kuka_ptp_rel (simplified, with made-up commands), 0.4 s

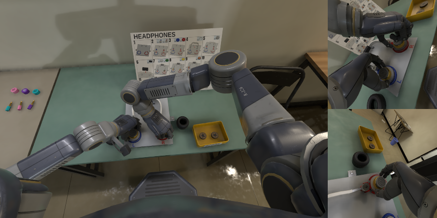R joints -5 75 -107 70 99 -101 -151, 341 -19 844, -1 0 -100, -67 -74 0, 44, tips 15 17 124, 24 76 126, 7 76 125, -10 40 66, -21 39 60. L joints 80 52 -126 122 25 -52 24, 340 113 845, 0 0 -100, -78 62 0, 44, tips 15 -17 124, 23 -76 125, 6 -76 125, -10 -40 66, -21 -39 60. Torso joints 611. Base. Head -5 60. Camera 99 -4 1456, 50 -5 -87, -9 -100 0

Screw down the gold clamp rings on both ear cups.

R: PTP_REL {A1 -0.28, A2 0.01, A3 -0.07, A4 0.16, A5 -0.60, A6 -0.04, A7 -0.15}
R: GRIP(23.7)
R: SET_thumb({thumb_x 0.0, thumb_y -0.7, thumb_z 0.1})
R: SET_index({index_x 0.1, index_y -1.6, index_z 0.1})
R: SET_middle({middle_x 0.0, middle_y -0.1, middle_z 0.2})
L: PTP_REL {A1 0.53, A2 0.09, A3 -0.46, A4 -0.10, A5 -0.62, A6 0.65, A7 0.81}
L: GRIP(36.2)
L: SET_thumb({thumb_x 0.1, thumb_y -0.1, thumb_z 0.1})
L: SET_index({index_x 0.2, index_y -0.1, index_z 0.1})
L: SET_middle({middle_x 0.0, middle_y 0.4, middle_z 0.1})
